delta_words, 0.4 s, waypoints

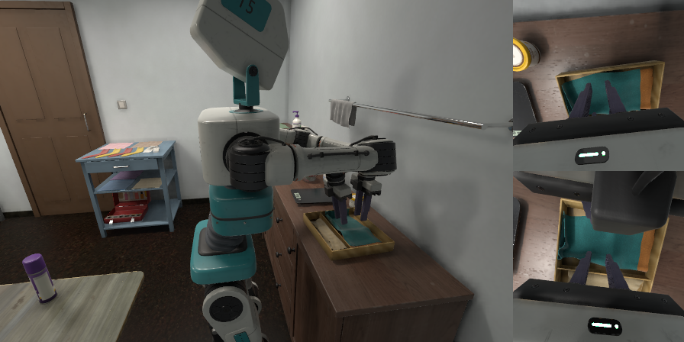R 334 528 858, 22 97 4, 20 -1 -98, 35. L 420 526 876, 0 100 0, 21 0 -98, 32. Base. Camera 588, -1 35 94, 100 2 0

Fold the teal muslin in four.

R left 1 down 10 tipaway 0 close 1 L right 1 down 11 tipaway 0 B500500500
